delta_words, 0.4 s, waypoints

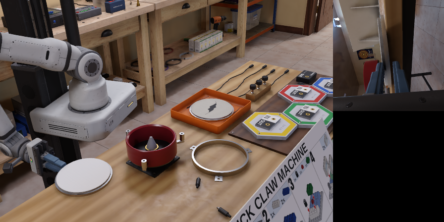R -358 670 891, 85 9 -51, -7 100 4, 14. Base. Camera 673, -3 48 88, 100 5 0

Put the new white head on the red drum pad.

R right 1 tipaway 0 B500500499
